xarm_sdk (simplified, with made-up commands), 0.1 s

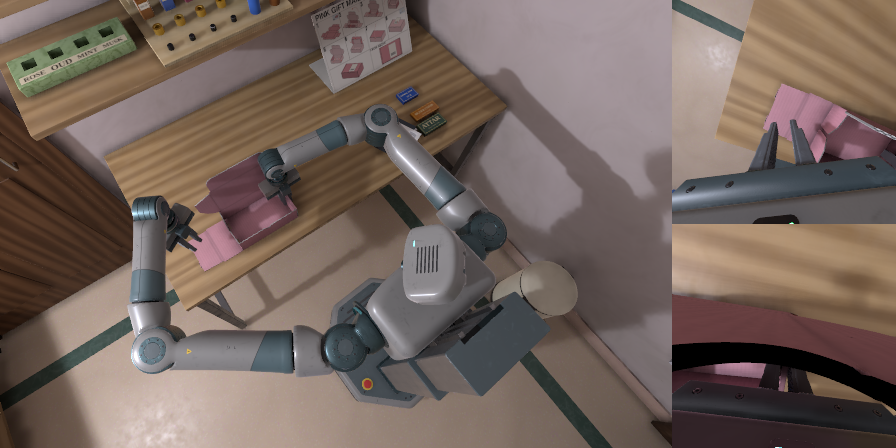R 600 77 23, 0 -6 -100, -5 -100 6, 11. L 615 412 98, -4 -7 -100, 48 -87 4, 23. Base. Camera 41 302 1205, 30 -24 -92, -61 -79 1
right.set_servo_cartesian([600.3, 76.7, 23.4, 176.5, -0.3, -2.7])
right.set_gripper_position(76)
left.set_servo_cartesian([615.4, 412.4, 98.5, 177.8, 4.2, 28.8])
left.set_gripper_position(150)
base.move(0.0, 0.0, 0.0)

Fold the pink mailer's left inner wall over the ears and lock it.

right.set_servo_cartesian([600.0, 75.4, 20.2, 174.8, -0.1, -2.4])
right.set_gripper_position(51)
left.set_servo_cartesian([616.7, 433.6, 87.5, 178.5, 2.3, 15.8])
left.set_gripper_position(130)
base.move(0.1, -0.1, 0.0)
